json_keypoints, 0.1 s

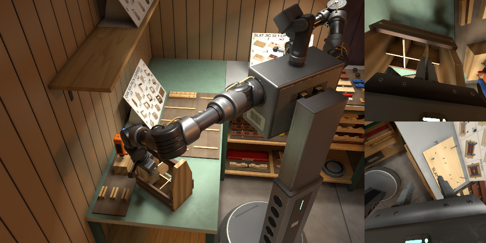R 430 -333 259, 33 -9 -94, 61 -74 29, 62. L 186 629 155, 11 -27 -96, 93 37 0, 4. Base. Camera -741 923 1264, 68 -34 -65, -47 -88 -3
{"right": {"points": [390.0, -322.5, 371.8, 405.2, -302.8, 247.5, 455.1, -363.2, 270.9]}, "left": {"points": [173.5, 661.4, 270.3, 197.3, 633.5, 155.4, 175.3, 624.6, 155.5]}, "base": [0.0, 0.0, 0.000]}

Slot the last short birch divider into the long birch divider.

{"right": {"points": [390.0, -322.6, 371.8, 405.2, -302.8, 247.5, 455.0, -363.3, 270.9]}, "left": {"points": [173.5, 661.5, 264.1, 195.6, 633.0, 149.3, 177.1, 625.5, 149.3]}}
